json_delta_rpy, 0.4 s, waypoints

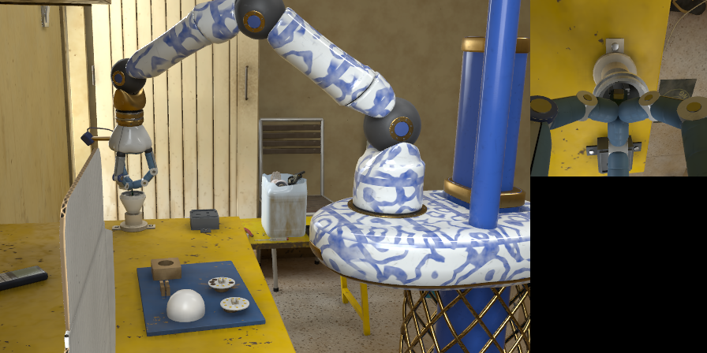R 552 -271 96, 0 -11 -99, -59 -80 9, 1, tips 0 -9 132, 7 4 133, -7 4 133. Base. Camera 640 1083 433, -28 -93 -23, -96 28 1

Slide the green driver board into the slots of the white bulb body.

{"arm": {"position": {"x": 0.1, "y": -0.8, "z": -0.4}, "rotation": {"roll": 1.7, "pitch": -0.5, "yaw": 0.0}, "grip": 0.00, "thumb": {"thumb_x": 0.0, "thumb_y": 2.7, "thumb_z": -2.3}, "index": {"index_x": -6.6, "index_y": -1.6, "index_z": -4.0}, "middle": {"middle_x": 5.8, "middle_y": -3.4, "middle_z": -4.7}}}
